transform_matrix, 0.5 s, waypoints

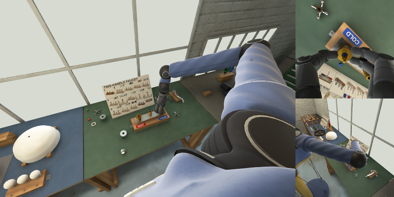R 557 -490 96, 0 1 -100, -44 90 1, 31, tips 0 -29 158, 15 24 160, -15 24 160. Base. Camera 122 -57 848, 58 -40 -71, -57 -82 0
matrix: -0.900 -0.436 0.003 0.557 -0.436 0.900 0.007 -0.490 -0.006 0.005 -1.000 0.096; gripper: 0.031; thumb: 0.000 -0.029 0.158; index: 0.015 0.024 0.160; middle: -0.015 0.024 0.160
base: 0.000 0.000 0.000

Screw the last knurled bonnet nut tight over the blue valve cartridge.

matrix: -0.880 0.476 0.006 0.557 0.476 0.880 0.006 -0.490 -0.002 0.008 -1.000 0.096; gripper: 0.016; thumb: 0.000 -0.020 0.155; index: 0.015 0.018 0.158; middle: -0.015 0.018 0.157
